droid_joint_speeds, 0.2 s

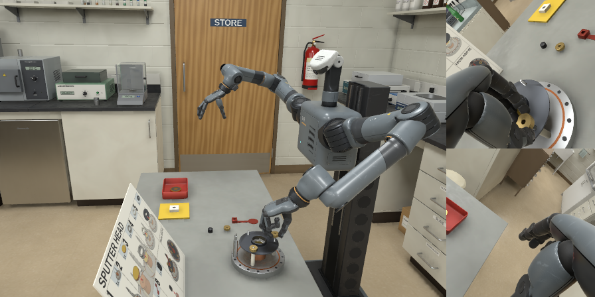R joints 72 101 -50 111 -88 71 -147, 521 -272 290, 0 -1 -100, 100 0 0, 96, tips 17 -13 122, 29 106 123, 6 107 125, -18 107 121. L joints 65 137 -104 118 -34 28 116, 380 468 102, 1 1 -100, -95 31 -1, 15, tips 17 -28 124, 25 -62 125, 6 -57 125, -14 -43 56. Torso joints 557. Base. Camera 636 1342 681, -10 -94 -33, -99 10 2

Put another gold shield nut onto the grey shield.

[0.00, 0.00, 0.00, 0.00, 0.00, 0.00, 0.00, 0.00, 0.000, 0.000, 0.000, 0.000, 0.000, 0.000, 0.000, 0.000, 0.000, 0.000, 0.000, 0.000, 0.01, -0.04, -0.04, -0.01, 0.03, -0.02, -0.03, 1.00, 0.000, 0.000, 0.000, 0.000, 0.000, 0.000, 0.000, 0.000, 0.000, 0.000, 0.000, 0.000, 0.000, 0.000, 0.000, 0.00]
